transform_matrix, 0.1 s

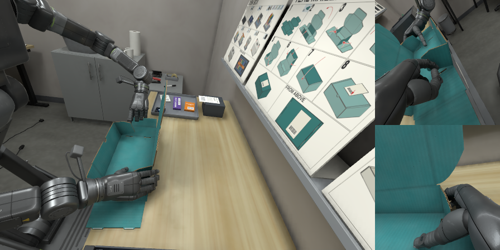R 498 -113 838, 24 78 -58, 96 -10 26, 90, tips 29 -4 125, 21 102 125, 4 99 125, -12 95 121, -27 95 107. L 416 160 845, 1 -16 -99, -6 99 -16, 0, tips 33 -78 95, 29 -108 122, 6 -40 64, -10 -38 59, -22 -37 55. Base. Camera 591 -503 1303, 7 83 -55, 99 0 13
right matrix: -0.143 0.960 0.240 0.498 0.621 -0.102 0.778 -0.113 0.771 0.260 -0.581 0.838; gripper: 0.090; thumb: 0.029 -0.004 0.125; index: 0.021 0.102 0.125; middle: 0.004 0.099 0.125; ring: -0.012 0.095 0.121; little: -0.027 0.095 0.107
left matrix: -0.998 -0.061 0.006 0.416 -0.062 0.985 -0.159 0.160 0.004 -0.159 -0.987 0.845; gripper: 0.000; thumb: 0.033 -0.078 0.095; index: 0.029 -0.108 0.122; middle: 0.006 -0.040 0.064; ring: -0.010 -0.038 0.059; little: -0.022 -0.037 0.055
base: 0.000 0.000 0.000

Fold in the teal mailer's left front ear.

right matrix: -0.152 0.956 0.251 0.496 0.636 -0.099 0.766 -0.111 0.757 0.276 -0.592 0.826; gripper: 0.089; thumb: 0.015 -0.004 0.125; index: 0.021 0.100 0.126; ring: -0.012 0.095 0.122; little: -0.028 0.096 0.107
left matrix: -0.998 -0.063 0.009 0.407 -0.064 0.985 -0.159 0.133 0.002 -0.159 -0.987 0.840; index: 0.028 -0.111 0.121
